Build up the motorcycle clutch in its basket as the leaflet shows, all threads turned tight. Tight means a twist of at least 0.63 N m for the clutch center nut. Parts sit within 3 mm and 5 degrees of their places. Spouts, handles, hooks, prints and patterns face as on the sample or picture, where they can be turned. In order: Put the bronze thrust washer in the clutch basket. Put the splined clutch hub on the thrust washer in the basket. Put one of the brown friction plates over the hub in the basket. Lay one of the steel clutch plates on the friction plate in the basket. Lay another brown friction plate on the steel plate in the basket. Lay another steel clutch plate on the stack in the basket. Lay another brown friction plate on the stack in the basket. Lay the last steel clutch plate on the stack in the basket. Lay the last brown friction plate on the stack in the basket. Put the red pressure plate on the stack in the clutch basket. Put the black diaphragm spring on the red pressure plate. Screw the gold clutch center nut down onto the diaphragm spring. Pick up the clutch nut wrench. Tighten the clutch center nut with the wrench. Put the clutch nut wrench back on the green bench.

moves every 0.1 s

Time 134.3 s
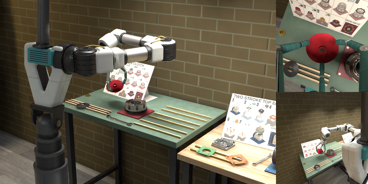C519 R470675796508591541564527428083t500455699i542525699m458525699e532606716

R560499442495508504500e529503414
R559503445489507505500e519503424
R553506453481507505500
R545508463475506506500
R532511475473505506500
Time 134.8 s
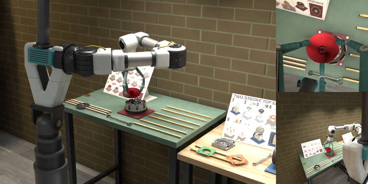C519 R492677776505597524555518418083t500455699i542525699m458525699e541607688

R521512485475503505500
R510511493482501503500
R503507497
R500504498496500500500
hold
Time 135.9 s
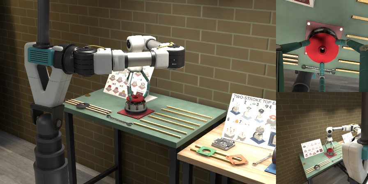C519 R497683771500600500552500415083t500455699i542525699m458525699e540609693

R499509500
R499510500
R499510500
R499509500
R499507499
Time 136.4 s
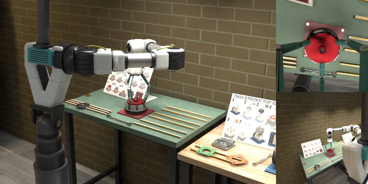C519 R498688771500600500552500415083t500455699i542525699m458525699e540611693

hold
R498501500
Rt500507499i489493499m510494499
Rt500501500i496497500m504498500
Rt500496500i501500500m499500500
Rt500495500i502500500
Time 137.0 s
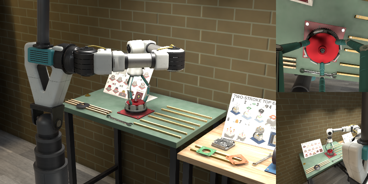C519 R498689771500600500552500415084t500453699i542525700m458525699e540611693

Rm498500500
hold
Rt500497500m499500500
hold
Rt500496501
hold
Rt500495501
hold
R499497500t500494500
R499492500
R498486500501500500500t500504500i496498500m505498500
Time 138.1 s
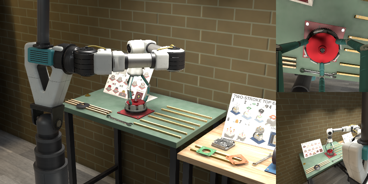C519 R498688771500600501552500415089t500447700i543525699m457525699e540611693

R496480499504500499500t500506500
R491479499509499499500i496498500
R482481500516497497500i499500500m501500500
R468485503521493496500t500505499i494496499m506496499e504495478
R453487507524489494500t500502500i498499500m502499500e502495490
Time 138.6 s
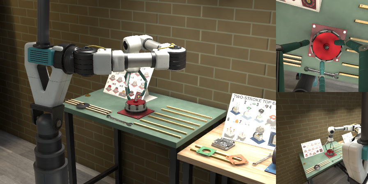C519 R493681772502599516555512417077t500454700i539523699m462522699e541609687

R438491511521486494500t500503500i497498500m503498500e497496515
R427496516515484493500i501500500m498501500e492499544
R421501520509483493500m499500500e483500568
R418507522504483493500e474501583
R417512522500483494500e463503588
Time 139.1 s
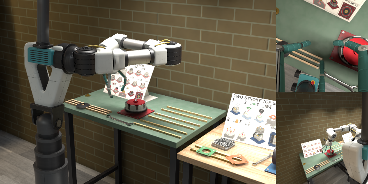C519 R464679780505592538573522436073t500457700i537521699m463521699e536607708

R417516522497482494500e453505588
R420519522492482495500
R425523522486483496500
R435525521480485499500
R448525519476488501500
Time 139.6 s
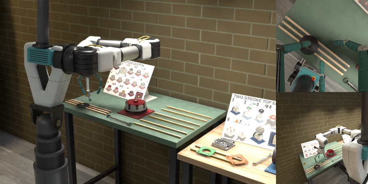C519 R432688789504597525588509454073t500457700i537521699m463521699e513611743

R463521514477492502500
R478516509482495503500
R489510504488497502500
hold
R498501500
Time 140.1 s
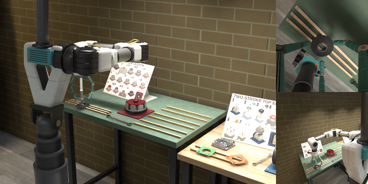C519 R422695791500600500592500460073t500457700i537521699m463521699e501617752

hold
hold
R499498500500501500500
R499496500500503500500
R499495500500509500500
R499495500500516500500
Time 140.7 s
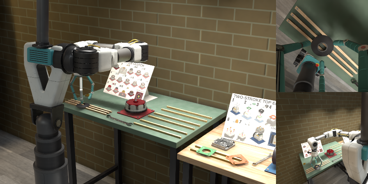C519 R422695791500600500590500457073t500457700i537521699m463521699e501617752

R499497499500527500500
R499498499500536500500
R499500499500542500500
R499501499500542499500
R499502500500536499500
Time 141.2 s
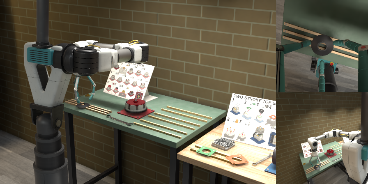C519 R422694791500600500559500420073t500457700i537521699m463521699e501618752

R498503500500527500500
R498502500500517500500
hold
R499500500
R499500500500501500500
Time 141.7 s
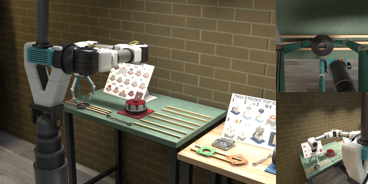C519 R422695791500600500537500407073t500457700i537521699m463521699e501619752

hold
hold
hold
R499504499
R499509499
R500514499
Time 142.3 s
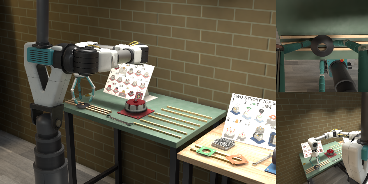C519 R422697791500600500537500407073t500457700i537521699m463521699e501620752

R500515500
R500513500
R499510500
hold
hold
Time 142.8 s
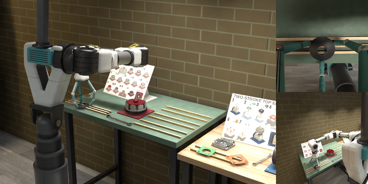C519 R422702791500600500536500407073t500457700i538521699m463521699e501623751

R499501499i499500501
Rt500504499i495498500m505497500
Rt500508499i490495499m510495499
Ri490494499
Rt500507499i490494499m509495499
Rt500508499i490494499m510494499
Rt500508499i488493499m511494499
Rt500509499i487493498m513493498
R499501500t500510499i486492498m514492498
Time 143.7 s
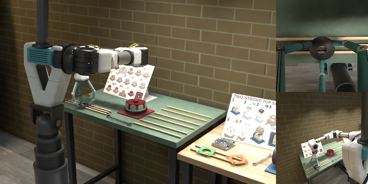C519 R422701791500600500536500407064t500462699i534520699m467519699e501623751

R499500500
R499498499
R499494499
R499488499
R498484500
R498484500
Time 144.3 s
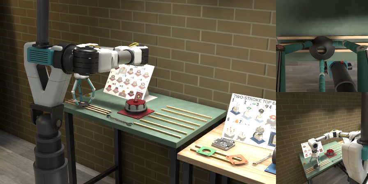C519 R422698791500600500537500407064t500462699i534520699m467519700e501621751

R499487500500500499500
hold
hold
hold
hold
R500493498504500500500
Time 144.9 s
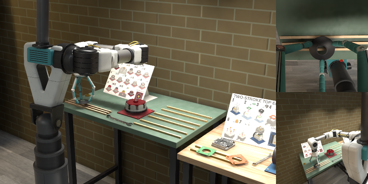C519 R422696791500600500537500407064t500462699i534520699m467519700e501619752

R504485496509499499500
R515473491517499498500
R528464486523498496500e537468471
R545460480524497496500
R560462476522496495500
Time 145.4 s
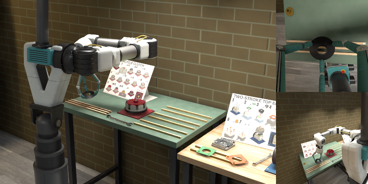C519 R433683788503596527539523411064t500462699i534520699m467519700e512610743

R572472474516495496500
R579483474509495497500
R582492475503495497500e553496403
R583496475499495497500e543498400
R582499476495495498500e530500406
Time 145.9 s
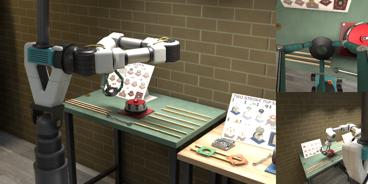C519 R467678779505593537547531417064t500462699i534520699m467519700e536605707

R580501478490495499500e520502418
R572504482483496500500
R562506487477496501500
R544508493475497502500
R529510497477498503500
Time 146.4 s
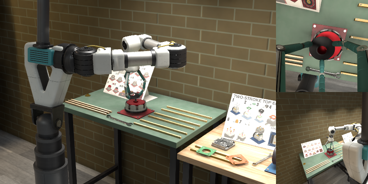C519 R495681771501599511552509415064t500462699i534520699m467519700e541606687

R514509499484499502500
R505507499491500501500
hold
R499500499499500499500
hold
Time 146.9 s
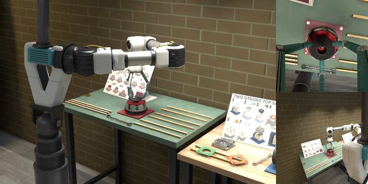C519 R497683770500600500552500415064t500462699i534520699m467519700e540607692

hold
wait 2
R499501500
R500503500
R500506500500500501500
R500507500
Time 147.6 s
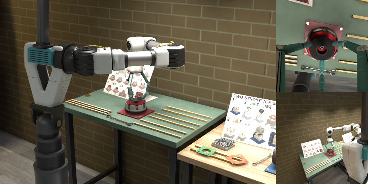C519 R498685770500600500552500415064t500462699i534520699m467519700e540607692

R499508500
R499508500
R498507500
R498505500
hold
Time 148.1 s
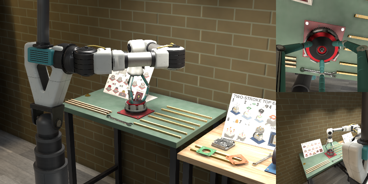C519 R498688770499600500552500415064t500462699i534520699m467519700e540609692

hold
Rt500506499i490494498m510495498
Rt500500499i498498499m502499499
Rt500496500i503501500m497502500
Rt500495501m496503500
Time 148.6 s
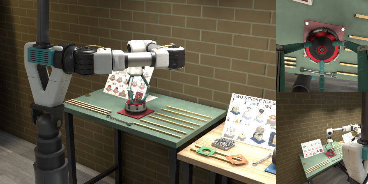C519 R498688770499600500552500415067t500460699i535520699m466519699e540609693

Ri503502500m495503500
Ri503502500m498501500
Ri502502501
Ri501501501
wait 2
R499496499
R499493499501500500500t500503500i498499500m502499500
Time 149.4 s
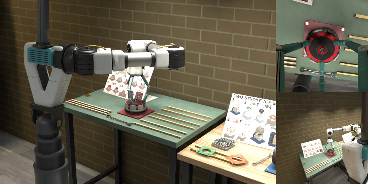C519 R498688770500600500552500415074t500457700i537522700m463521699e540609693

R498488500503499499500t500509500i493496500m507496500
R494485502507498499500t500512500i490494500m510494500
R487485508512495498500t500511500i490494500m510494500
R478487514517491497500t500505499i495497499m505497499e502496489
R467490524521486495500t500502500i498499500m501500500e501496498
